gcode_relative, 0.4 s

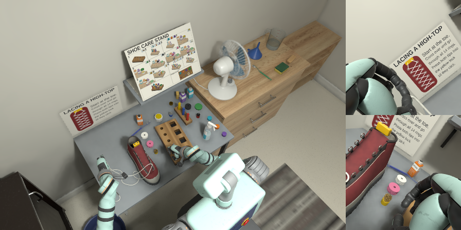R 450 -46 144, 11 26 -96, 99 -6 10, 6, tips 15 26 91, 15 53 92, 5 36 62. L 572 278 295, 43 -20 -88, -89 5 -45, 0, tips 15 -33 91, 17 -42 92, 5 -38 53. Base. Camera -18 365 1505, 42 -36 -83, -62 -78 3

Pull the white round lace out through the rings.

T1 G91 G1 X0.0 Y0.0 Z0.0 A0.0 B0.0 C0.0 S5.9
T2 G91 G1 X23.3 Y-37.9 Z-25.0 A0.4 B2.5 C-0.1 S0.0
